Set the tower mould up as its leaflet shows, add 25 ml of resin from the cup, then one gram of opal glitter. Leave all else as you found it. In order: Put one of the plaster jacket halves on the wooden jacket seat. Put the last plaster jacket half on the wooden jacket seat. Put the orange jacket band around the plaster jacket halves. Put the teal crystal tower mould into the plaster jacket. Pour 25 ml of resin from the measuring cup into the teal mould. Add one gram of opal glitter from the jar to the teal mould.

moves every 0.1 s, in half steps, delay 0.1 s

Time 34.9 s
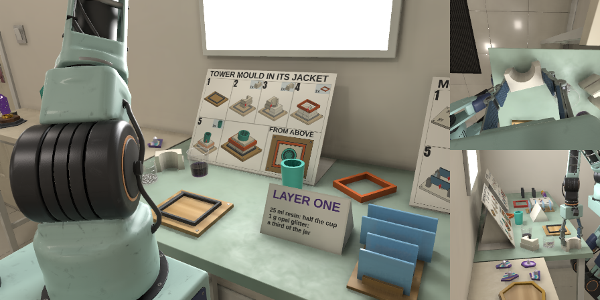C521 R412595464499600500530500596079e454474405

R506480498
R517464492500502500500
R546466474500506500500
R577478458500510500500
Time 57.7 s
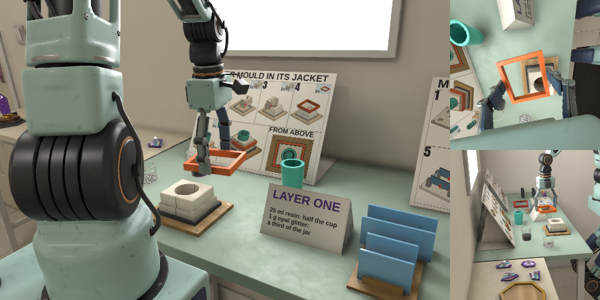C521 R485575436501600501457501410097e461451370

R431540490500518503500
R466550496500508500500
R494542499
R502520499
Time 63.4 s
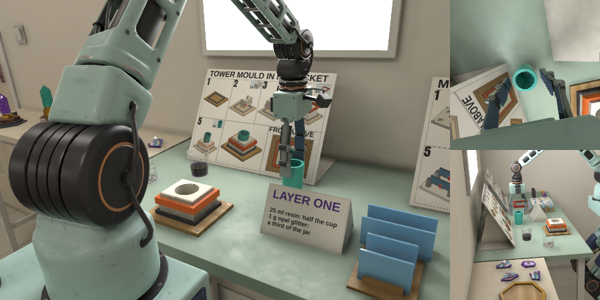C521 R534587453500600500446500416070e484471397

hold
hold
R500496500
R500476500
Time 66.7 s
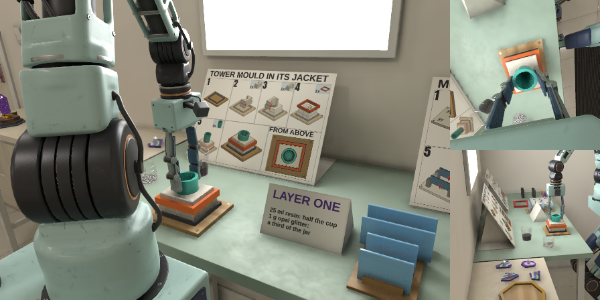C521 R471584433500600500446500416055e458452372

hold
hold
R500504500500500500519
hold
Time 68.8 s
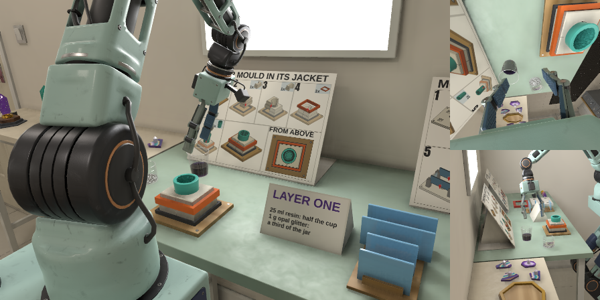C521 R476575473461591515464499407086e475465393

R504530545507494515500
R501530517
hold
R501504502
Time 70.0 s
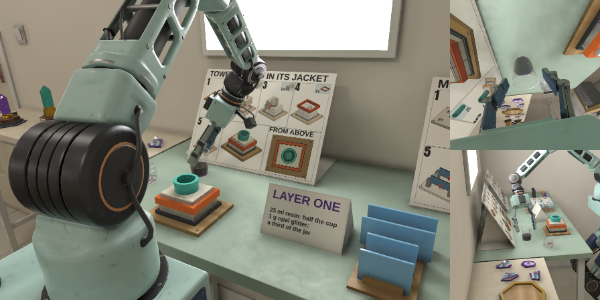C521 R475591485449584517469501405086e485480406

R496526501
hold
hold
hold
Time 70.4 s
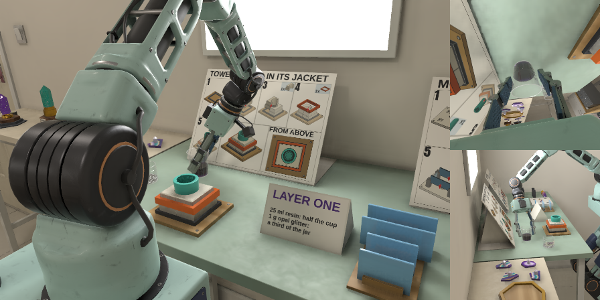C521 R474595486449584517469501405060e486483408

hold
R500498500
R500480500
R501458494499498498500
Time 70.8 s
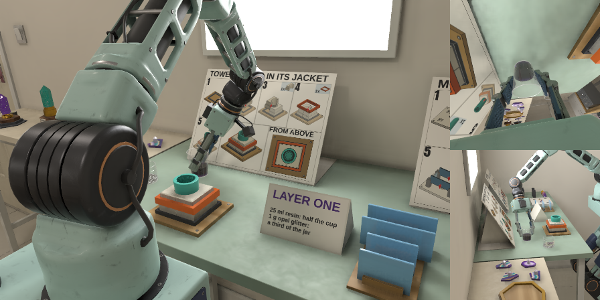C521 R474595485449584517469501405055e486483408

R507448469497492487500
R511448443493484475500
R513456419490476465500
R517466408491472459500
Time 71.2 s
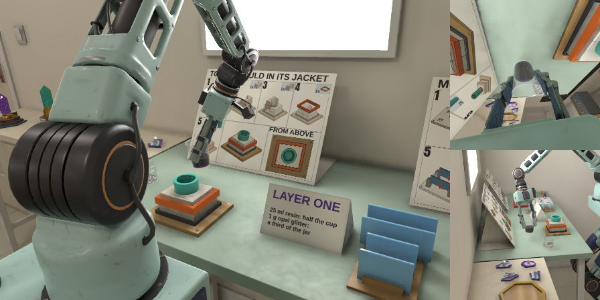C521 R476584477459591511477502403055e480474402

R518470402493470455500
R518470402494470454500
R519468404497470454500
R519468404500470454500
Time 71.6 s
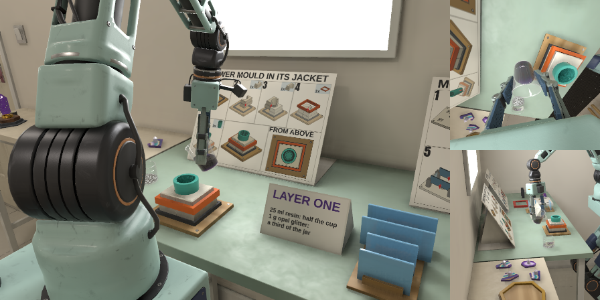C521 R480578456490599502499502400055e467460388

R517470408503472458500
R516478419502476463500
R511500446500484474500
R505522474500492487500
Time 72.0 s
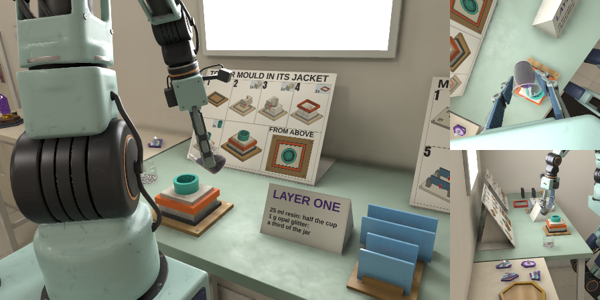C521 R483573438518598505519502402055e458451368

R501522492498496494500
hold
hold
hold
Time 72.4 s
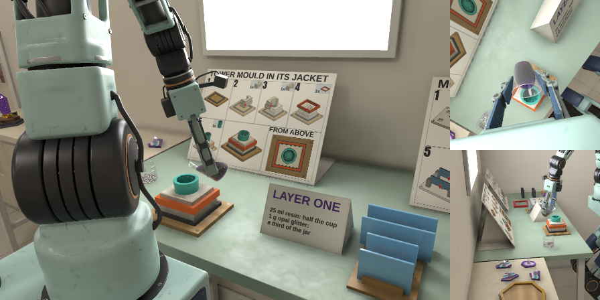C521 R484576436522597505521501402055e457450367

R496504501502500486500
R492508499504500469500
R489506499506500462500
R493500498509500463500
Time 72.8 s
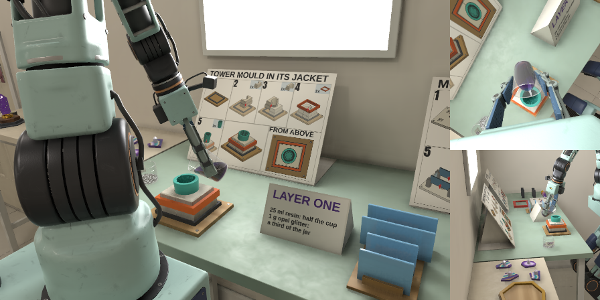C521 R483577436536593507521499402055e454451367

R494496499509500465500
R494496499508500468500
R494498499506500472500
R494498499504500476500
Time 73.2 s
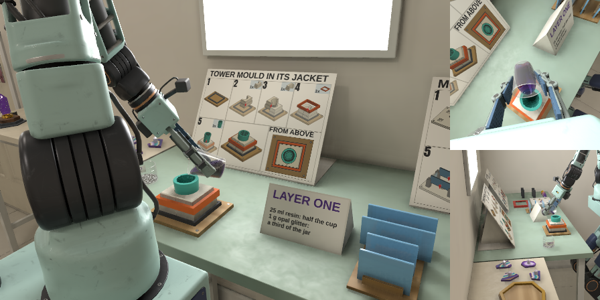C521 R481577435557581513521500402055e446452370

R496500501504500482500
R497500500503500488500
hold
R500500500
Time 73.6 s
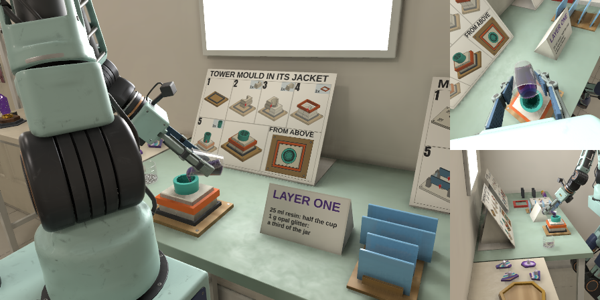C521 R481576435567573515521500402055e441454374

hold
hold
hold
hold
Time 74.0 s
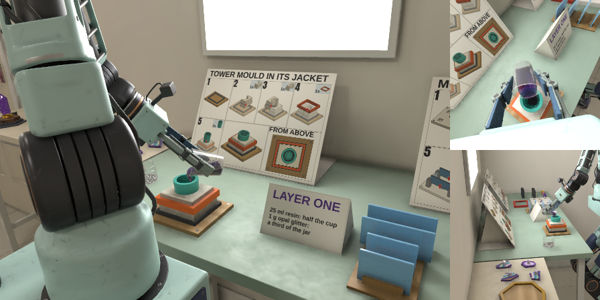C521 R481577436567573515521500402055e440455374

hold
hold
hold
hold
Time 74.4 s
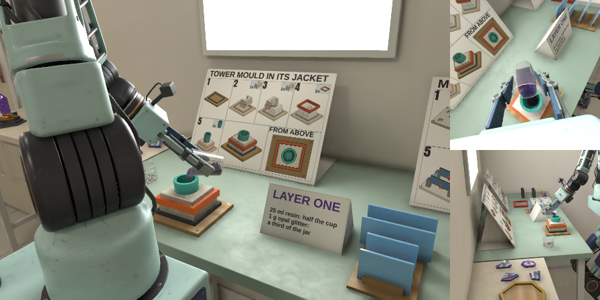C521 R481576436567573515521500402055e440455374

hold
hold
hold
hold
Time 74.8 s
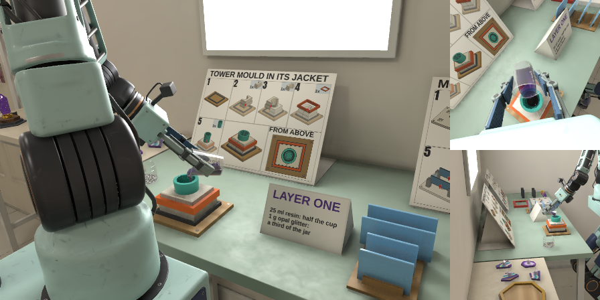C521 R481576436567573515521500402055e440455374

hold
hold
hold
hold
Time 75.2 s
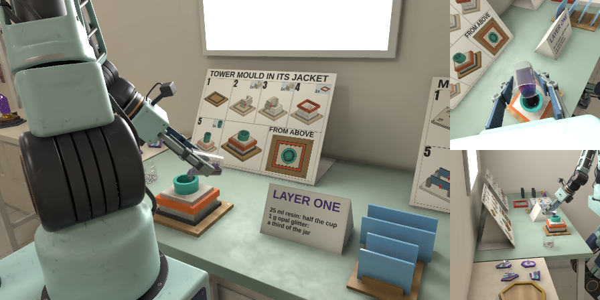C521 R481576436567573515521500402055e440455374

hold
hold
hold
hold
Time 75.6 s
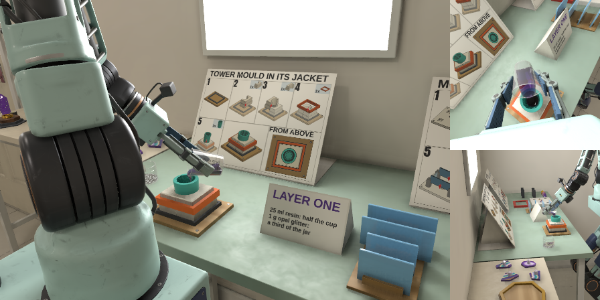C521 R481576436567573515521500402055e440455374

hold
hold
hold
hold
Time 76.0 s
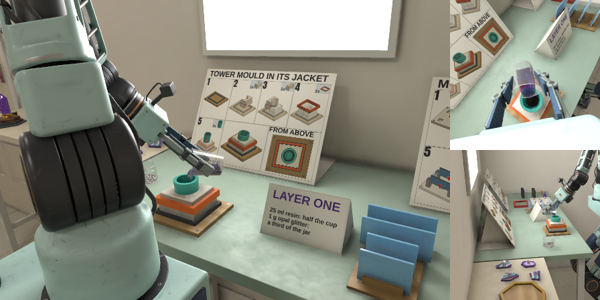C521 R481576436567573515521500402055e440455374

hold
hold
hold
hold
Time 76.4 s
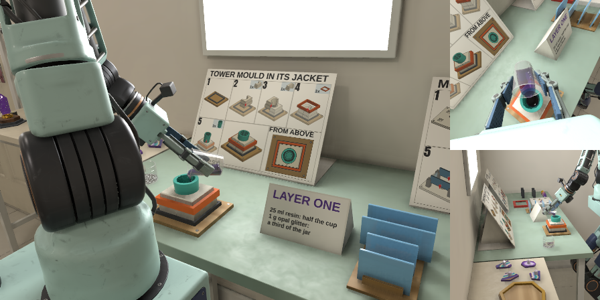C521 R481576436567573515521500402055e440455374

hold
hold
hold
hold
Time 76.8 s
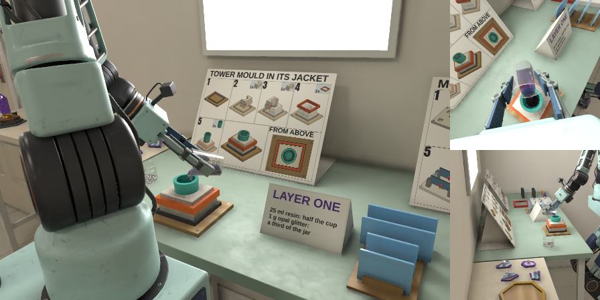C521 R481576436567573515521500402055e440455374

hold
hold
hold
hold
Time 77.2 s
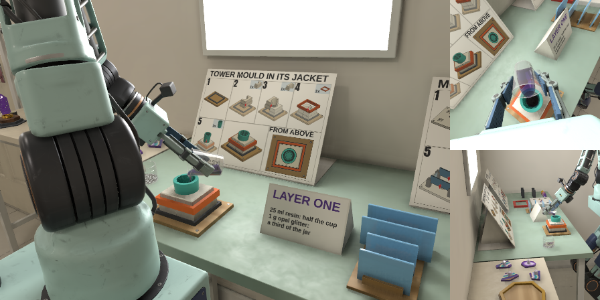C521 R481576436567573515521500402055e440455374

hold
hold
R500500500500500503500
R504500499497500515500
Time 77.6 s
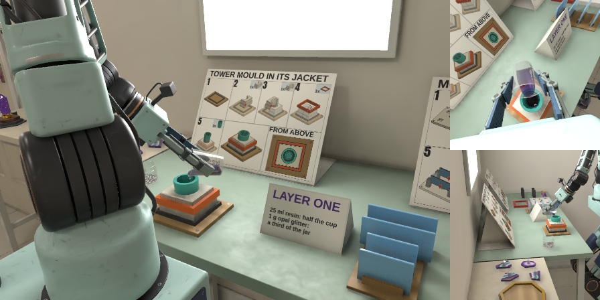C521 R481577436567573515521500402055e440455374

R507502499494500528500
R508502501493500536500
R506502501491500537500
R506502501491500537500
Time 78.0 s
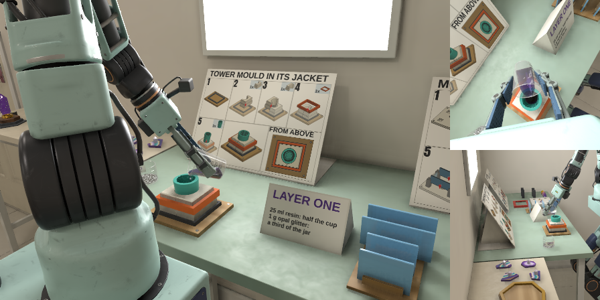C521 R482577436550586511521500402055e447452370

R506502501493500536500
R504500502493500536500
R503498500493500536500
R503498500493500536500
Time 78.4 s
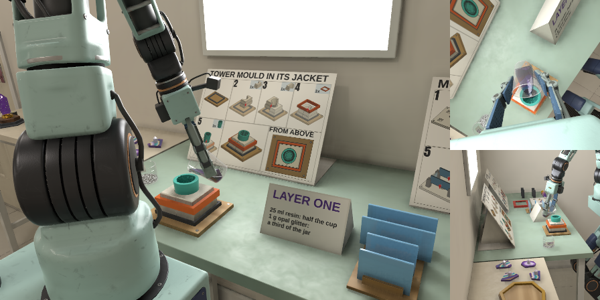C521 R483577436525597505521500402055e455451368

R501498502493500533500
R501498502496500521500
R500498500499498508500
hold
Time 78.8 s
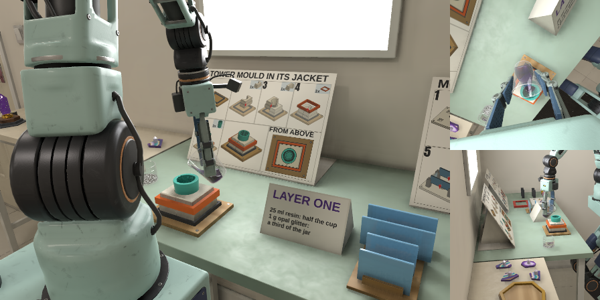C521 R483577436505600501521500402055e461451369

R500500500
hold
hold
hold
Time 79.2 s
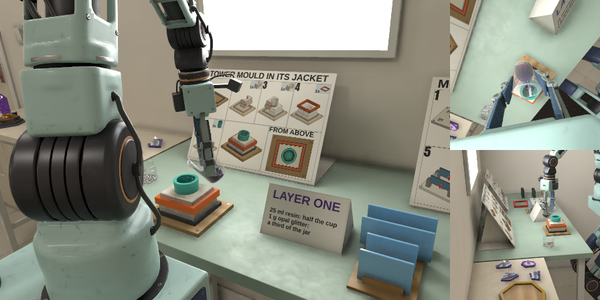C521 R483577436505600501522500402055e461451369

hold
hold
hold
R499482506498502501500
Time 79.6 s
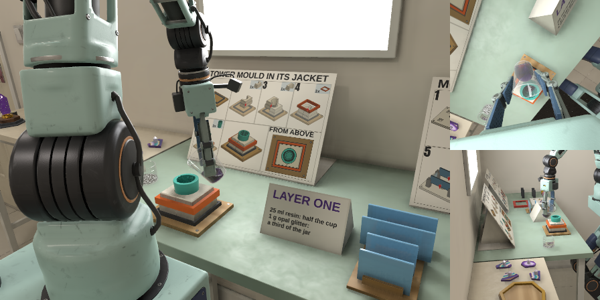C521 R483577436505600501522500402055e461451369

R497470515499506506500
R492488545498514517500
R486516574495522526500
R484532593496528534500
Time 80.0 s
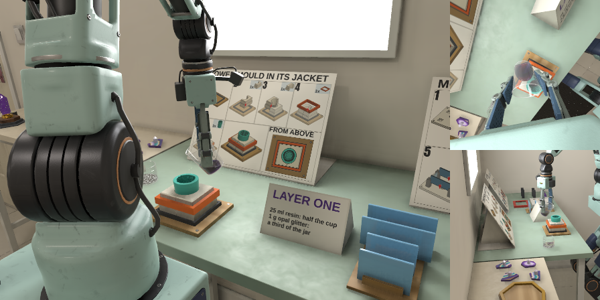C521 R482573443497600500514500401055e462452372

R482534598500530536500
R483532599503530536500
R482534600505530536500
R482534600507530535500
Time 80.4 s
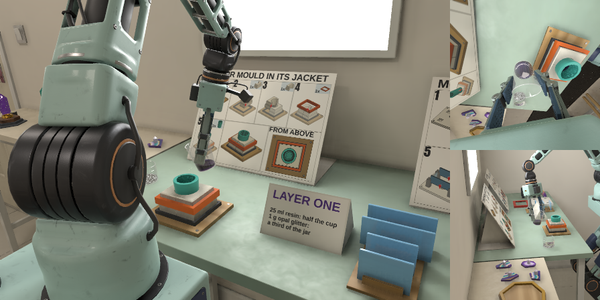C521 R478581464471596502492499400055e470464392

R482532598509530534500
R485534582509526528500
R489538564509520521500
R494536535507512512500
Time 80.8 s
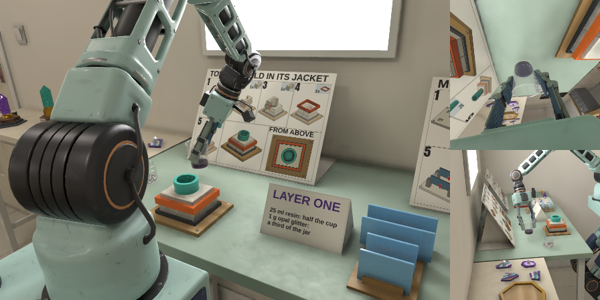C521 R474588483452587513473500404055e480477405

R499530511
R499524498
R500520500
R500512500
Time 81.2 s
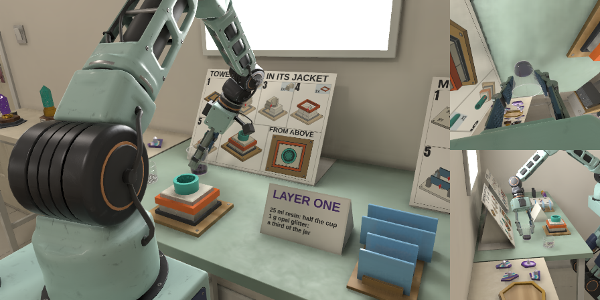C521 R474594486449584517469501405055e484483408

hold
hold
hold
hold
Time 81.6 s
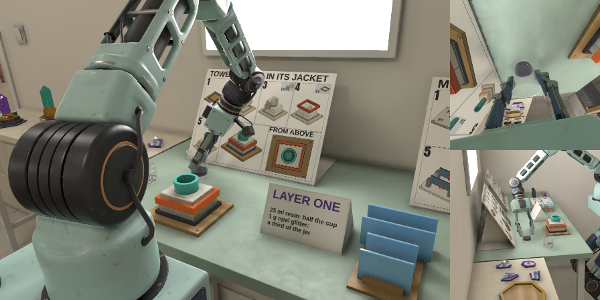C521 R474595486449584517469501405055e484483408

hold
hold
hold
R500500500500500500519
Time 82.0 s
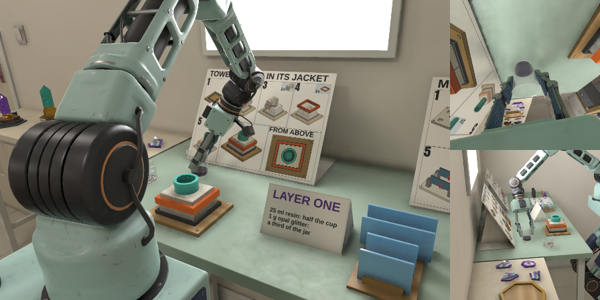C521 R474595486449584517469501405055e484483408

hold
hold
hold
hold
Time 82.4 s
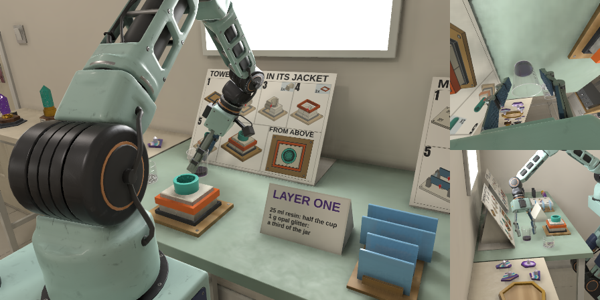C521 R474595486449584517469501405076e484483408

R500484500
R500462500
R493436498
R481416495
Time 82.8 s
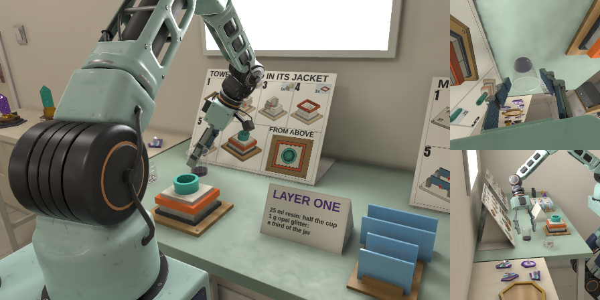C521 R474590486449584517469501405076e483481407

R452430487503508510500
R420462479507520522508
R404488474510524530500
R398496473512524529500
